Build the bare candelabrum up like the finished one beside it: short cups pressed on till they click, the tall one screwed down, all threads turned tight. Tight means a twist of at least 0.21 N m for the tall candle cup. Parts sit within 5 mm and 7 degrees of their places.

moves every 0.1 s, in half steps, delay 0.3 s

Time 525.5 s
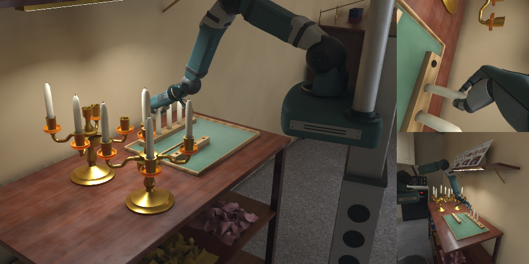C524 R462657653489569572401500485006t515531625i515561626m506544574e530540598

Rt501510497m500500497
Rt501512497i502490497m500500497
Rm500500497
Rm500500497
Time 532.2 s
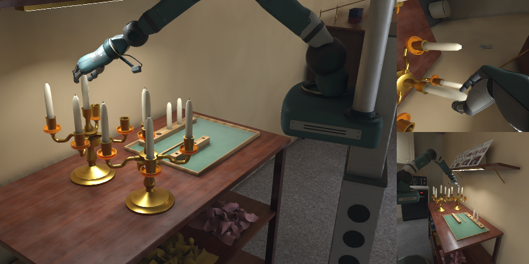C524 R411601576455569556421498439015t515525624i515568626m507543573e531517559

R500486500
R500468500
R500456500
R500454500
R501456504498502498500
R506458511494506499500
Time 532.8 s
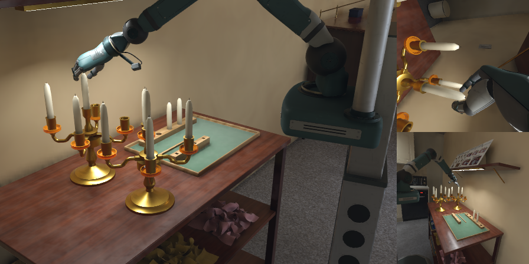C524 R411598576455569556421498439015t515525624i515568626m506544574e532516559

R522470538482518502500
R541486569470534504500t500499500i500501500
R556508595460544506500
R567524607455552507500
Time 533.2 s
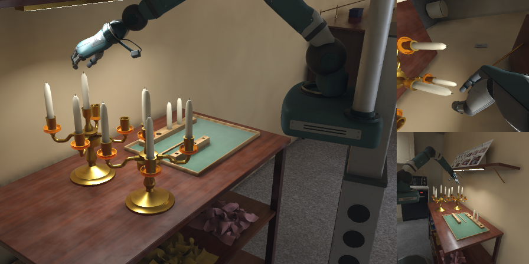C524 R412588578457571555419496442015t515525624i515568626m506544574e537512560

R570534610453554510500
R570538614453556512500
R570542614454556514500
R570548612454556514500
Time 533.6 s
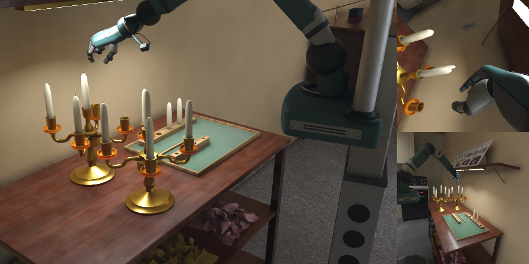C524 R423590594468583546407481470017t515525624i515569626m506544574e542508565

R572552612456556515500
R572554612459556519500
R573554610459554521500
R573556608461554520500
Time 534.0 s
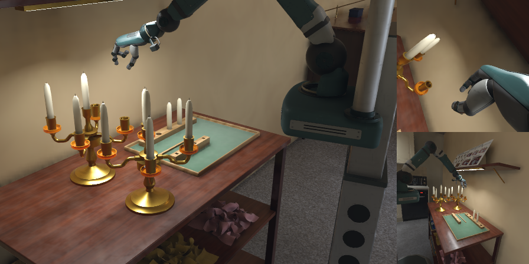C524 R440601619474594524408469524017t515525624i515569626m506544574e546508575

R573560608462554522500
R573562608464554524500
R573564606465554528500
R572566602467554527500
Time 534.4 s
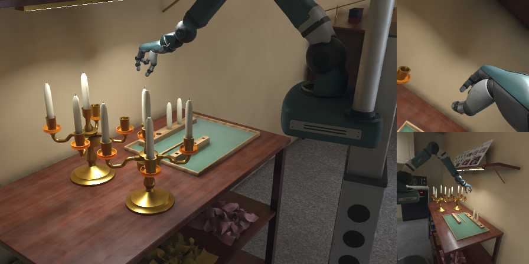C524 R453611637467594509428469562017t515525624i515569626m506544574e547510583

R571572600469552527500
R571574598471550528500
R567578590473546528500
R562578581477542525500
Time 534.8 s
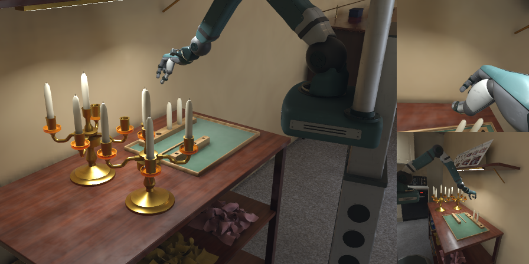C524 R467624658451587501464479591017t515525624i515569626m506544574e547517596

R545570560484530520500
R528558537490518512500
R514534520497508505500
R508512509
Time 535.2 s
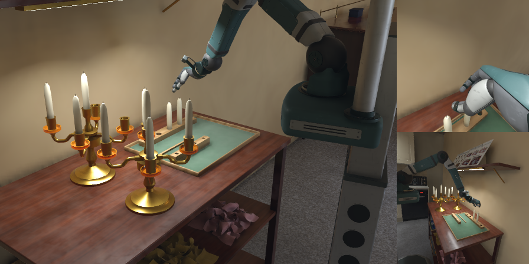C524 R480640677435576503500495600017t515525624i515569626m506544574e548530609

hold
R502500500500500500500
hold
hold
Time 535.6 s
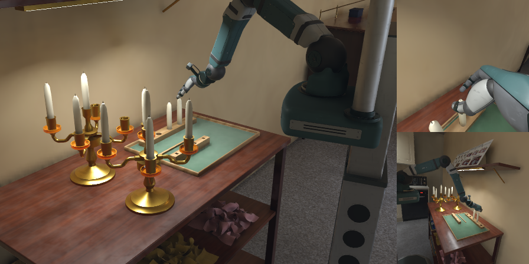C524 R484648682431572506508500600017t515525624i515569626m506544574e548537614

R502516500
R504534497500500502500
R502542498
R500540500
R500526500500500500500
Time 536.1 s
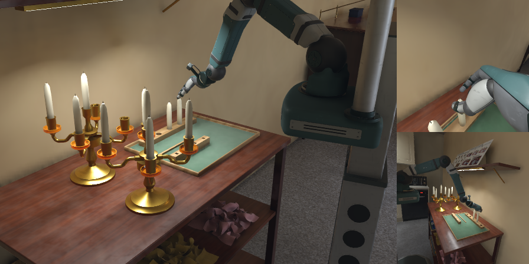C524 R484650682431572506509500600017t515525624i515569626m506544574e547539615

hold
hold
Rt500504500i500495500
Rt500505500i500493500
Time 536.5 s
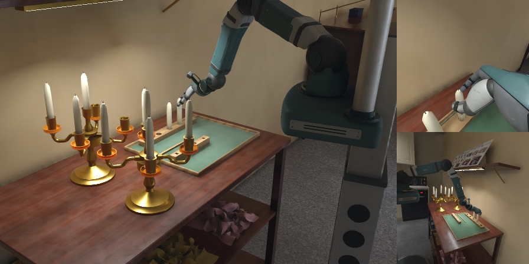C524 R484657681431572506509500600017t515525624i515569626m506544574e546544616

Rt500505500i500493500
Rt500505500i501493500
Rt500504500i501493500
Rt500505500
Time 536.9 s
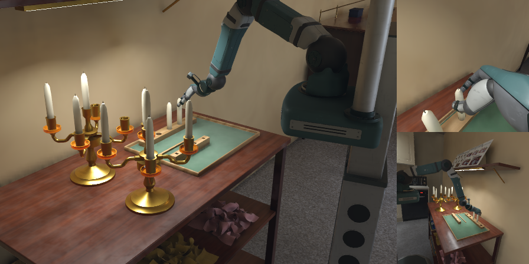C524 R484657681431572506509500600011t515528624i515564626m506544574e546544616

Rt501503499i501495498
Rt501507498i501492497m500500498
Rt501511496i502489495m500500497
Rm500500497
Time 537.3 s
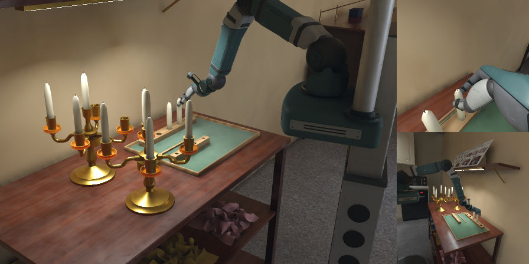C524 R484657682431572506509500600006t515530625i516560627m506544574e546544616

Rt501512497i502489497m500500497
Rm500500497
Rm500500497
hold
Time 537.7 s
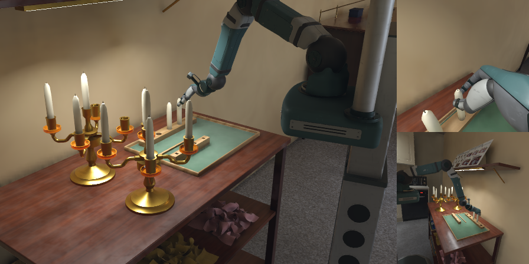C524 R484657681431572506509500600005t515531624i516559625m506544571e546544616

R500486500i501488496m500500497
R500468500
R496454499
R487448498500498500500m500500497
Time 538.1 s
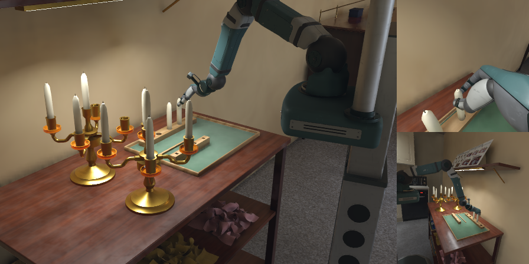C524 R484657681431572506509500600005t515531624i516559626m506544568e546543616

R462440495500494500500
R433432491500490500500
R413426483500488500500
R401426475500486500500
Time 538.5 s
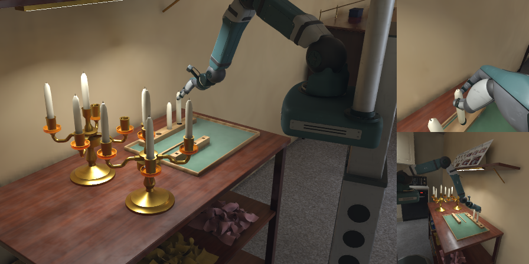C524 R482647681431572506508500600005t515531624i516559626m506544565e547535612

R397430466500484500500
R395432458500484500500
R399434447500484500500
R402436440500484500500
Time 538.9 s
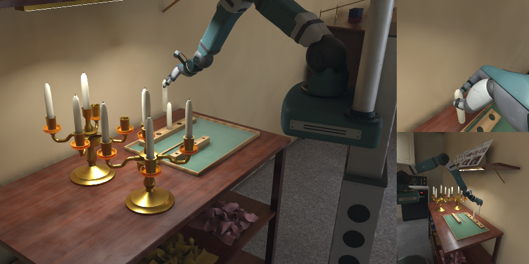C524 R464632677431572499498500600005t515531624i516559626m506544564e543531605

R409440433500484500500
R411442424500482500500
R418444417500482502500
R424446409500482502500
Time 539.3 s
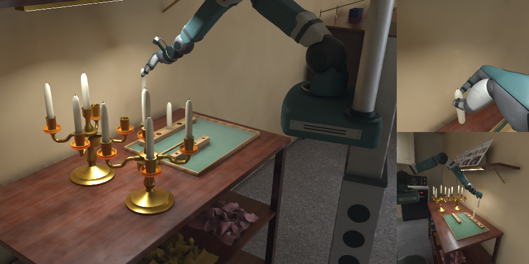C524 R443618666431572490486500599005t515531624i516559626m506544564e538528598

R431450402500482500500
R436454397500482500500
R445458389498482500500
R454464383498482500500
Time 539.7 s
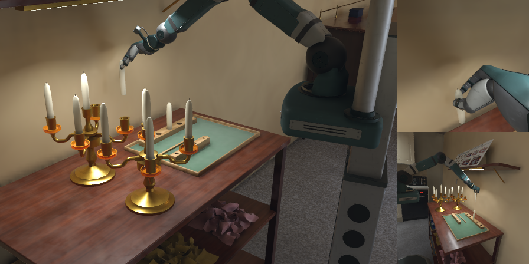C524 R426606648433572482474500596005t515531624i516559626m506544564e535525589

R466476382500482500500
R475488387500482500500
R484506409500486500500
R492520440500492500500
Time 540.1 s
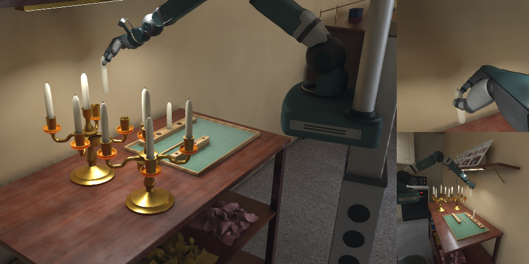C524 R415599628436572474463500593005t515531624i516559626m506544564e533523582

R498520470
R500510488498498500500
hold
hold
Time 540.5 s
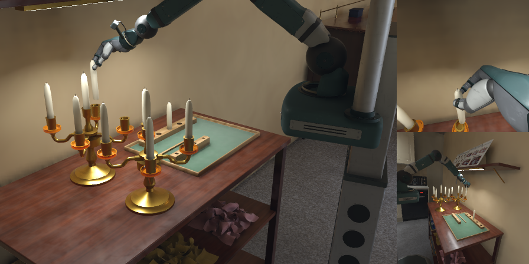C524 R412600609439572468453500589005t515531624i516559626m506544564e532521575

hold
R500502500
R500508500500500502500
R500512500
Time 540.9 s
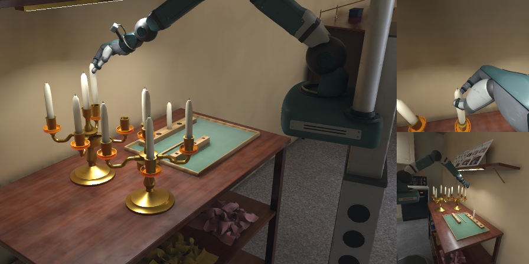C524 R412601608439572467453500588005t515531624i516559626m506544564e532521575

R500512502
R500510502
R500510500
R500512500
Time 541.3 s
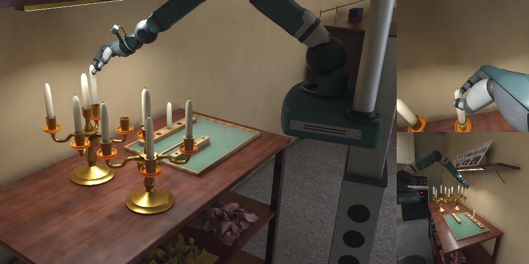C524 R412602608438572468453500588005t515531624i516559626m506544564e531522575

R502512500
R502512500
R500510500
R500510500502500502500
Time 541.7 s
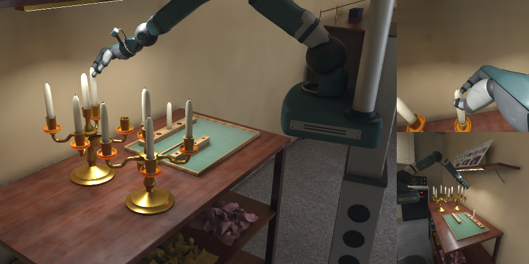C524 R412605608438572468453500588005t515531624i516559626m506544564e530523576

R500512500
R500512500500500500500
R500512500
R500510500
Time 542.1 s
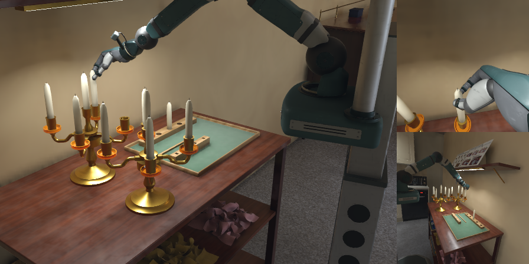C524 R412607608438571468453499588005t515531624i516559626m506544564e529524576

R500508500
hold
hold
Rt502509498i502491497m500501499
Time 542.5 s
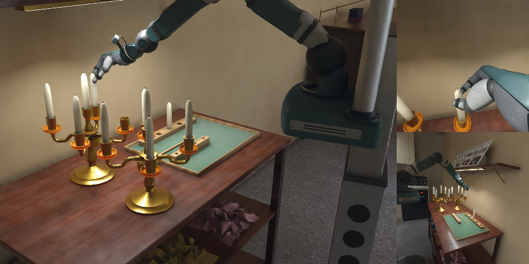C524 R412610608438571468453499588005t515531624i516559626m506544564e529525576

Rt501503499i501496499m500500499
Rt500499500i500501500m500499500
Rt499497500i499503500m500499501
Rt500496500i499505500
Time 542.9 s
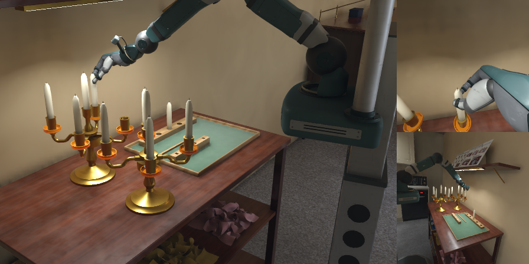C524 R412610608438571468453499588007t516530625i516559626m506545563e529525576

Rt499493499i499510499m500501504
Rt500497500i500507500m500500504
Ri500504500m500499508
Rt500501500m500499506
Ri500499500m500500505
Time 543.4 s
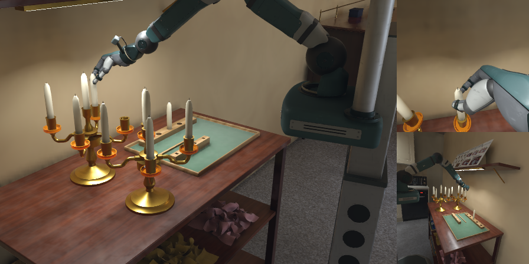C524 R412610608438571468453499588016t515525624i515567626m507544566e529525576

hold
Rm500500502
hold
R500498502
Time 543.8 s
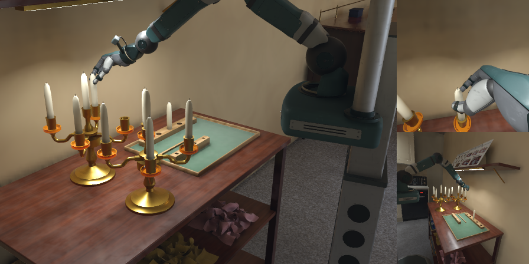C524 R412610608438571468453499588016t515525624i515569626m507543572e529525576

R500484502
R500466500
R502456500
R502454502
R506456509504500497500
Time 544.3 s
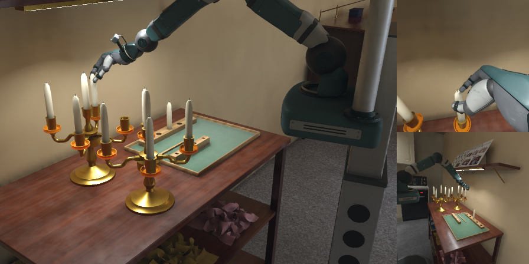C524 R412607608438571468453499588015t515526624i515568626m507543574e530524576

R516458517505498495500t500499500i500501499
R539476539512496489500
R561500561519494482500i500501500
R577524578524492477500
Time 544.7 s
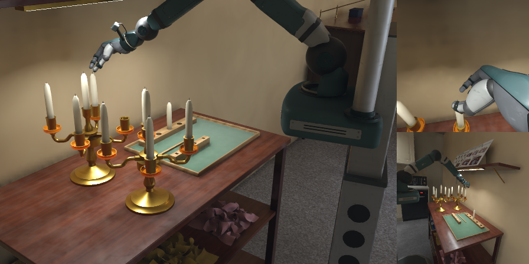C524 R413597610439573469453498588015t515525624i515568626m507543574e534519575

R580538584523492475500
R582550583523490475500
R580556584521490473500
R580560584519490474500
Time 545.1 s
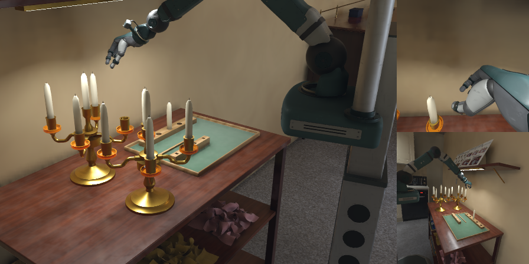C524 R429601625453585479448492585017t515525624i515569626m507543574e539515580

R580564584517490474500
R578568580515490474500
R575572579513490475500
R575576577514490477500
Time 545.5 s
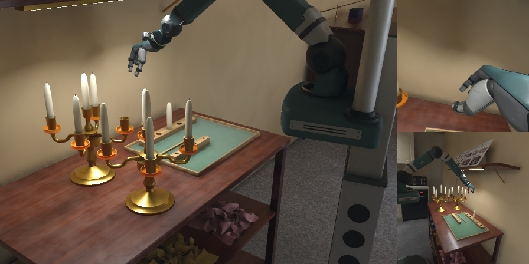C524 R444612640469594488441491580017t515525624i515569626m507543574e541516586

R572580575512490477500
R565584568510490478500
R557584560509490482500
R541574543505494487500
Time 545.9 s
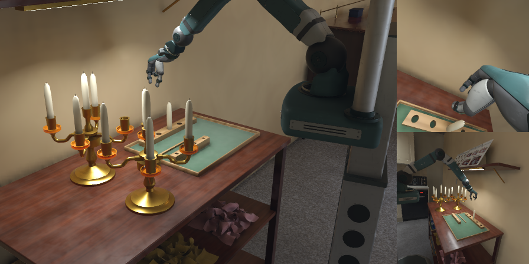C524 R461628656487599496434494575017t515525624i515569626m507543574e542521595

R526556525503496493500
R512532510
hold
R500500502500500500500
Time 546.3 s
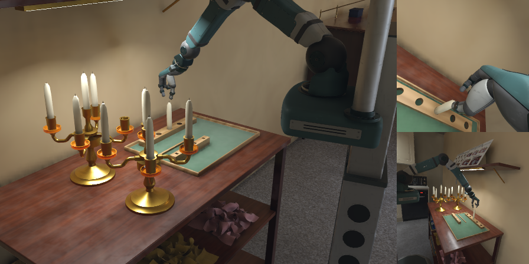C524 R472645667499600500429500570017t515525624i515569626m507543574e541531604

hold
hold
R502520500
R504538499
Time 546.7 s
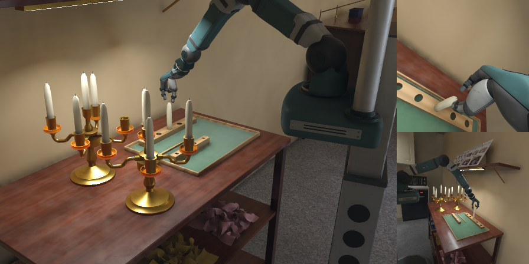C524 R473648668500600500429500570017t515525624i515569626m507543574e541534606

R502542500
R500536500
R500520500
hold
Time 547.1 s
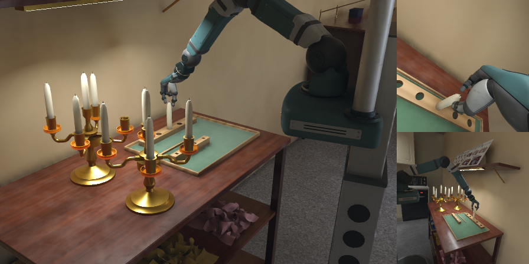C524 R473653668500600500429500570017t515525624i515569626m507543574e540536607

hold
Rt500505500i500494500
R500500500
Ri500494500
Rt500504500i500494500
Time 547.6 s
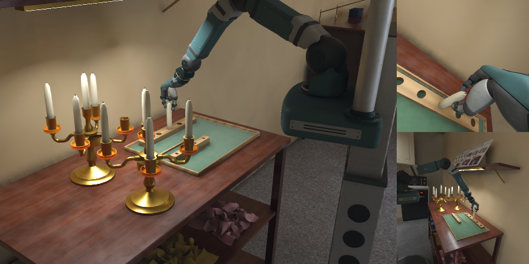C524 R473656668500600500429500570017t515525624i515569626m507543574e539539608

Rt500504500i500494500
Rt500504500i501493500
Rt500502499i500496498
Rt500506498i501493497m500500498
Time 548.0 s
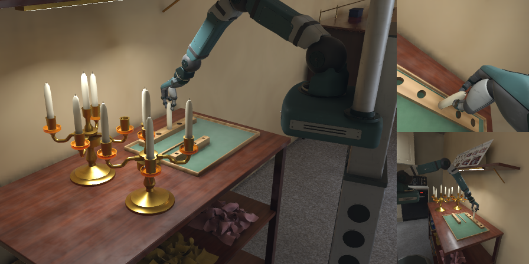C524 R473656668500600500429500570007t515530624i515562626m507543574e539539608

Rt501511497i502490496m500500497
Rm500500497
Rm500500497
Ri501490497m500500497
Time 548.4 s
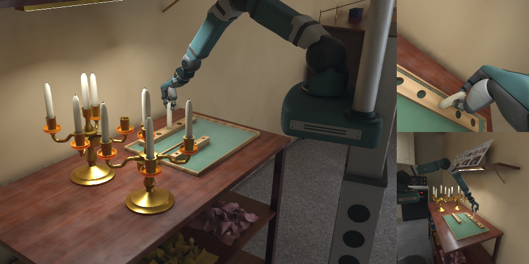C524 R473657668500600500429500570006t515530624i516559625m507543574e539539608

Rm500500497
Rm500500497
hold
R500496500t502511497m500500497
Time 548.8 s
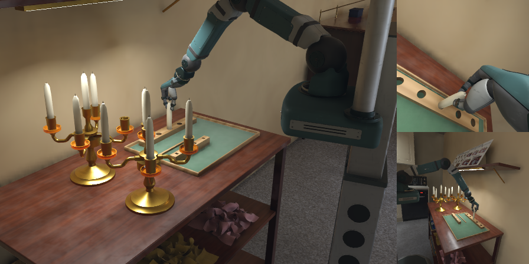C524 R473657668500600500429500570005t515531624i516559625m507543569e539539608

R500482500
R500466500m500500497
R499454496
R497446486
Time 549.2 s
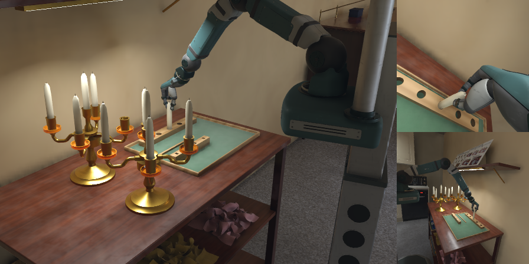C524 R473656668500600500429500570005t515531624i516559625m507544566e539539608

R488432464500494500500m500501499
R480420441500490500500
R471416420500486500500
R469420406498484498500
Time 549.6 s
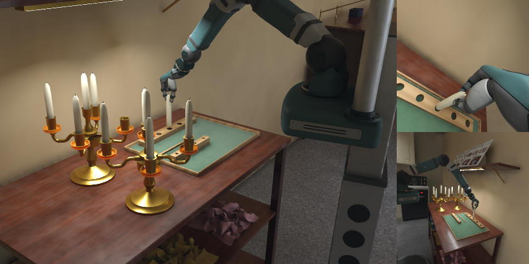C524 R472646666499600500428500570005t515531624i516559625m507544564e541533605

R467426399498482498500
R464428395500482500500
R462432393500480500500
R461436392498480500500
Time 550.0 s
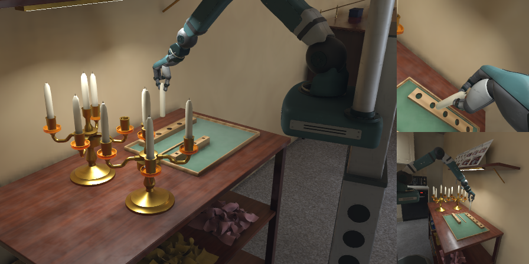C524 R466628649500600500421500562006t515531624i516559625m507545563e544520594

R461438390498480498500
R461440388498480498500
R460442384500478500500
R460448384500478500500
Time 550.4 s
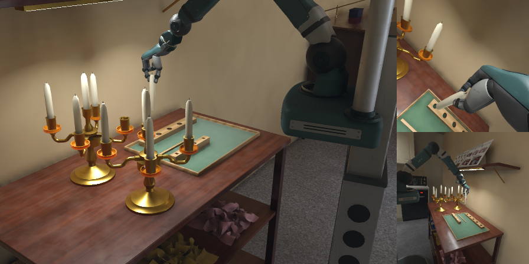C524 R458613624500600500412500548006t515531624i516559625m507545563e548508579

R459452382498478500500
R459458382498478500500
R460470386500478500500
R464484395500480500500
